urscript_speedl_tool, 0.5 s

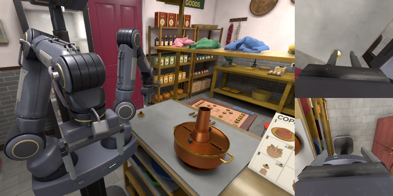R -124 285 270, 0 100 0, -79 0 -61, 110. L -1 441 941, 1 100 -1, -48 -1 -88, 40. Base. Camera 1458, 0 40 92, 100 1 0

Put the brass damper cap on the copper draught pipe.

speedl(in_tool([0.000, -0.001, 0.000, 0.00, 0.00, 0.00]), a=5) # right
rq_move(0) # right
speedl(in_tool([-0.145, -0.071, 0.134, 0.00, -0.02, -0.14]), a=5) # left
rq_move(163) # left
set_base([0.000, 0.000, 0.000])
